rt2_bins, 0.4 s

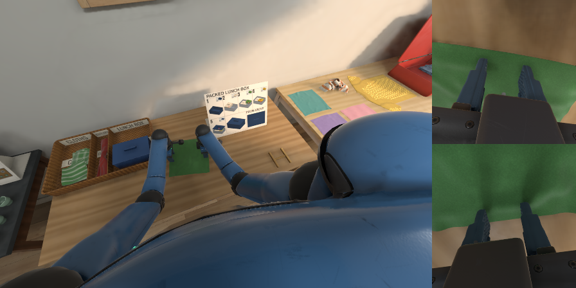R 521 -113 786, 0 0 -100, 97 -24 0, 42. L 568 95 786, 0 0 -100, 97 -24 0, 43. Base. Camera 94 -24 1597, 49 -18 -85, -35 -94 0

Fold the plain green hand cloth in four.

0 128 128 120 128 128 128 140 128 128 119 128 128 128 138 128 128 128
